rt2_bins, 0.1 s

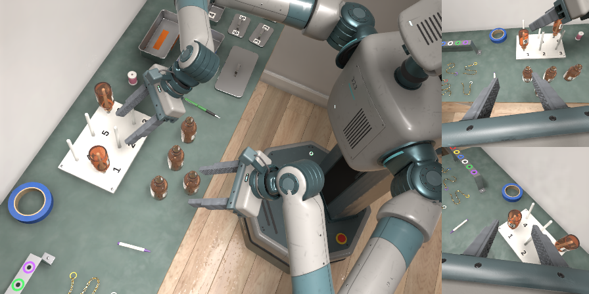R 716 -69 247, 67 9 -74, 14 -99 0, 70. L 577 133 287, 59 -34 -73, -49 -87 1, 70. Camera 713 433 1173, -21 -39 -90, -97 23 12

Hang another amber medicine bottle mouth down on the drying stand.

0 128 128 128 128 128 128 115 128 128 128 128 128 128 115
